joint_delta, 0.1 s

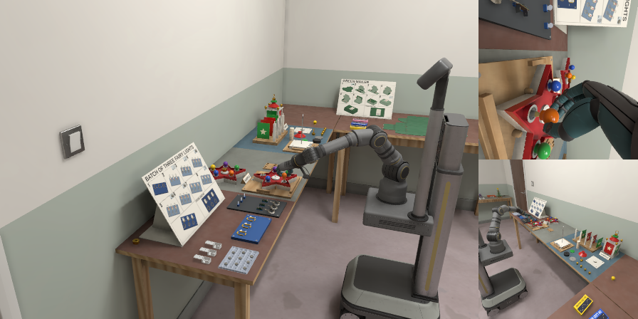R joints -55 35 -20 74 -46 56 35, 557 234 864, 19 -62 -76, 97 24 5, 17, tips 13 23 104, 20 55 105, 5 51 104. Torso joints 351. Base. Camera 114 1960 1640, 34 -87 -37, -93 -36 -1

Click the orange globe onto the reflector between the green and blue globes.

R499503499504498495506485t500510498i499495499m500495498 B500500500
